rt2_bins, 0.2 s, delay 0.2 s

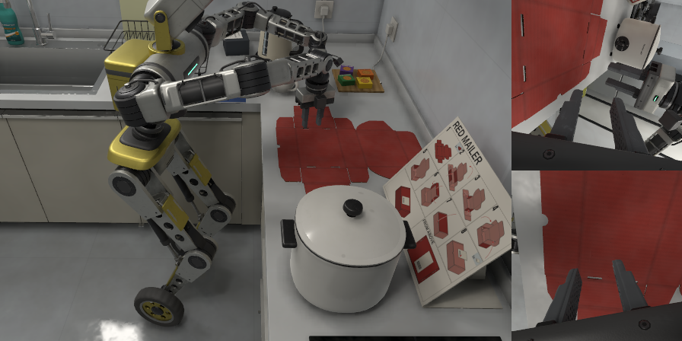R 460 114 124, 0 0 -100, 82 57 0, 38. L 443 301 154, 16 -91 -37, 8 -37 93, 34. Base. Camera 573 -1060 896, -18 74 -64, 97 26 2

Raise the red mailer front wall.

0 129 135 111 128 128 105 167 128 128 128 128 128 128 177 128 128 128
